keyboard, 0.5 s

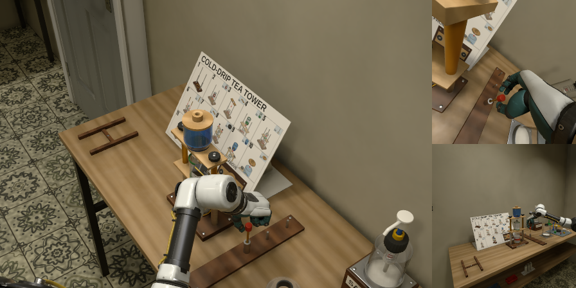R 84 1024 833, 0 100 -1, 82 0 57, 25, tips 15 28 124, 24 68 125, 6 68 125, -10 40 65, -21 39 59. Base. Camera 1148, 0 67 74, 100 0 0

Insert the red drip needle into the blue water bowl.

> f3 x6 thumb 0 5 0 index 0 -3 0 middle 0 -4 0 little -1 1 0
